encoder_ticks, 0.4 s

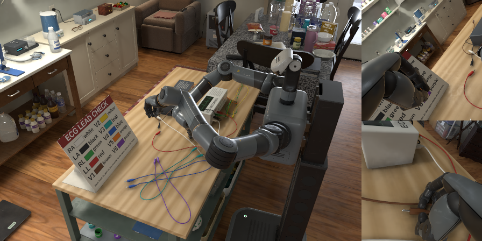R joints 96 33 -112 78 -73 92 26, 493 -117 -1, 26 -19 -95, -80 -59 -10, 0, tips 16 34 107, 25 54 109, 6 44 71, -13 40 63. L joints 90 83 -72 117 87 -48 31, 614 143 295, 16 -11 -98, -84 51 -20, 0, tips 16 -42 122, 24 -52 125, 6 -52 125, -13 -52 121. Torso joints 571. Base. Camera 85 1288 1129, 27 -78 -57, -94 -33 0
3137,2424,776,2930,1213,3096,2341,0,16,34,107,25,54,109,6,44,71,-13,40,63,3075,2993,1228,3378,3036,1498,2398,0,16,-42,122,24,-52,125,6,-52,125,-13,-52,121,571,0,0,2048

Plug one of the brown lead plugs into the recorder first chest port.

3167,2451,788,2960,1222,3117,2342,0,18,43,104,24,45,104,6,44,67,-13,40,59,3076,2992,1228,3382,3031,1498,2405,0,16,-43,122,24,-51,125,6,-50,124,-13,-52,121,571,0,0,2048
